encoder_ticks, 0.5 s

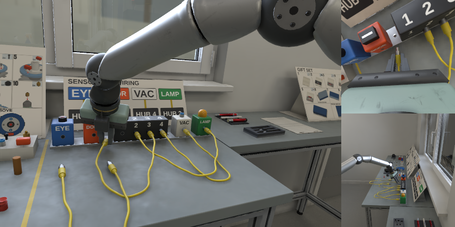R joints 39 63 -18 55 -8 47 71, 497 -603 39, -7 -44 -89, -94 34 -9, 13. Torso joints 455. Camera 573 4 296, -39 -88 -27, -92 38 9
2492,2770,1848,2669,1958,2588,2852,13,455

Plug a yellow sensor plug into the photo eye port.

2524,2734,1947,2726,1990,2399,2744,0,455
